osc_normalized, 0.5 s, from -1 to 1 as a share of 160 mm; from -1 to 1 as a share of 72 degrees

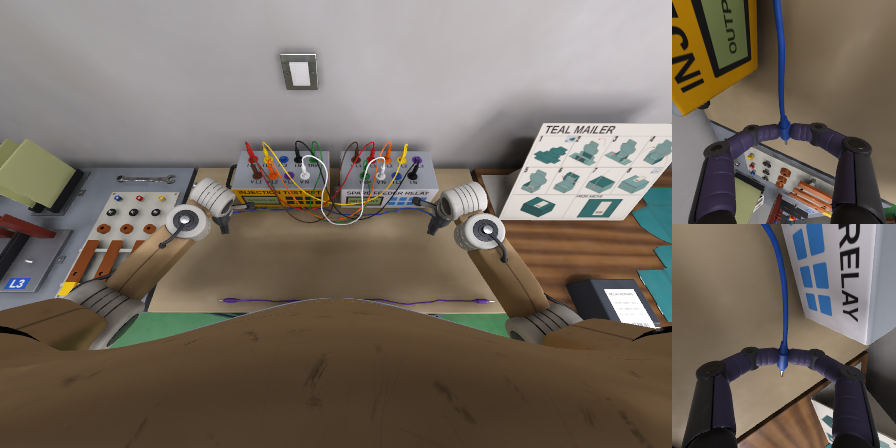R 412 -304 64, 35 -18 -92, 84 -37 40, 6, tips 0 -12 128, 0 11 129. L 419 351 57, 30 36 -88, -91 -18 -38, 7, tips 0 13 129, 0 -11 130. Base. Head 0 63. Camera 77 0 671, 45 0 -89, 0 -100 0

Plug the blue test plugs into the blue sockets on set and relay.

[0.121, 0.239, 0.472, 0.200, -0.381, -0.006, 1.00, 0.000, 0.034, -0.020, 0.000, -0.034, -0.029, 0.185, -0.207, 0.430, -0.177, -0.313, -0.023, 1.00, 0.000, -0.035, -0.032, 0.000, 0.047, -0.054, 0.000, 0.000, 0.000, 0.000, 0.000]
